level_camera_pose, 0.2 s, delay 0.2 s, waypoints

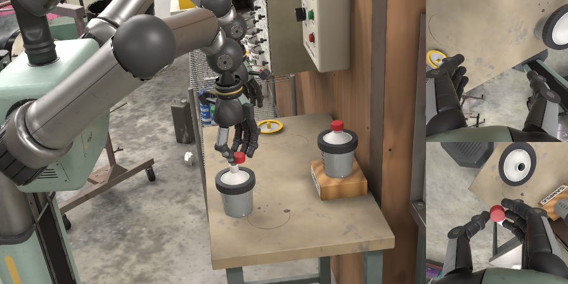R -21 643 1122, 1 100 1, 65 -2 76, 26, tips 0 -22 144, 23 16 146, 0 22 147, -23 16 146. L -5 673 1401, -1 100 0, -58 0 -82, 113, tips 0 66 145, 23 -65 147, 0 -65 147, -23 -64 147. Base. Camera 868, -6 48 88, 99 12 0
R495661531501600501565498576026t500500500i500500500m500500500r500500500 L499668600499600500442500418113t500500500i500500500m500500500r500500500 B500500500

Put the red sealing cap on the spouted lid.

R494661548501600501562498578011t500504499m500493498 L499668600499600500442500418114i500500501
